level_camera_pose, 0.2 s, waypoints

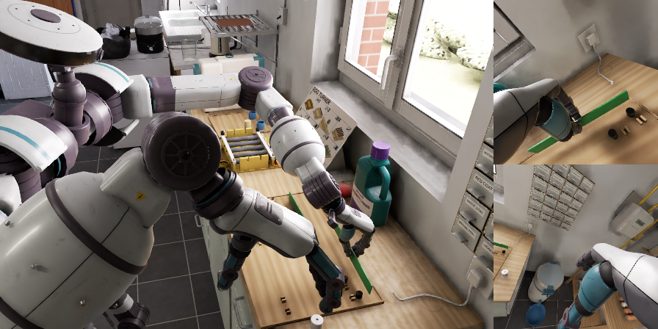R 45 444 398, 0 100 0, 99 0 -17, 119, tips 21 -14 152, 30 130 154, 6 130 155. L 329 856 905, 0 100 0, -99 0 -16, 0, tips 22 -47 153, 29 -66 155, 6 -66 154. Base. Camera 922, 0 52 85, 100 -1 0
R511611350500600500599500483119t500500500i500500500m500500500 L582714476500600500401500484000t500500500i500500500m500500500 B500500500

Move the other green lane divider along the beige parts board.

L582712476t502485495i500512495m500506497
